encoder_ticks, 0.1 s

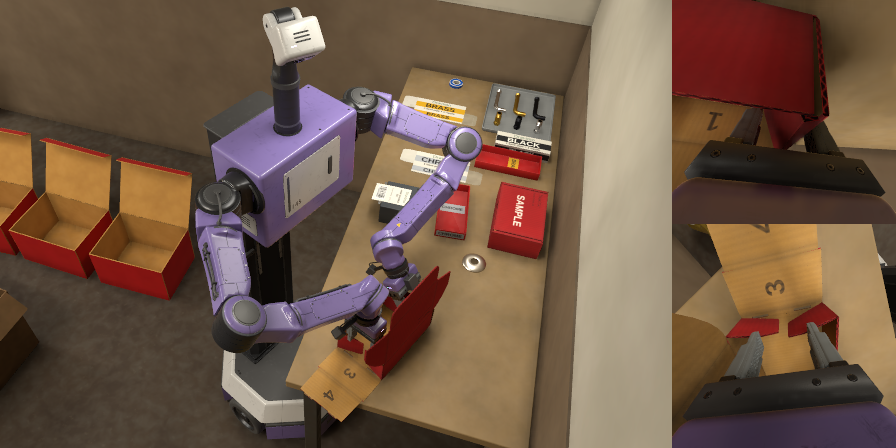R joints 85 40 70 114 -80 -83 11, 403 -112 81, 0 0 -100, -100 0 0, 62. L joints 80 32 56 119 -131 -84 136, 422 90 35, 55 0 -84, 0 100 0, 56. Torso joints 826. Base. Camera 871 -800 1440, -43 52 -74, 75 66 2
3011,2500,2839,3341,1141,1101,2171,62,2953,2413,2691,3404,562,1093,3599,56,826,0,0,2048

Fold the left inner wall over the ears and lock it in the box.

3014,2500,2837,3339,1142,1103,2167,62,2954,2411,2692,3401,568,1095,3594,56,825,0,0,2048
